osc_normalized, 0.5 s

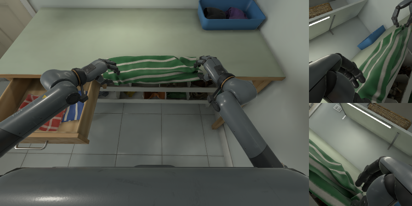R 561 -201 831, 58 22 -78, 73 29 62, 27, tips 17 25 123, 26 69 124, 6 69 124, -15 69 121. L 530 186 826, 36 -32 -88, -66 57 -48, 31, tips 17 -22 124, 26 -70 125, 6 -70 125, -15 -70 121. Base. Head 0 60. Camera 117 0 1310, 50 0 -87, 0 -100 0

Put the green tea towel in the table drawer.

[-0.168, -0.055, 0.051, 0.020, -0.042, -0.015, 0.42, 0.000, 0.000, 0.000, 0.000, 0.000, 0.000, 0.000, 0.000, 0.000, 0.000, 0.000, 0.000, -0.040, 0.276, 0.041, 0.061, 0.067, -0.146, 0.34, 0.000, 0.000, 0.000, 0.000, 0.000, 0.000, 0.000, 0.000, 0.000, 0.000, 0.000, 0.000, 0.000, 0.000, 0.000, 0.000, 0.000]
